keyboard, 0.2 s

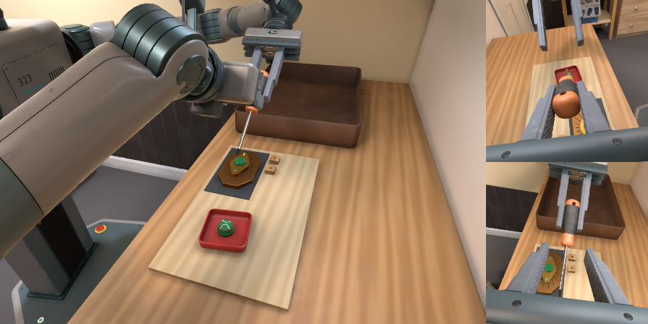R -9 218 498, 27 54 80, 95 -1 -32, 57. L 24 246 594, -28 51 -81, -95 -1 32, 32. Base. Camera 1256, -1 58 81, 100 2 0

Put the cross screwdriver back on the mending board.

L> x32
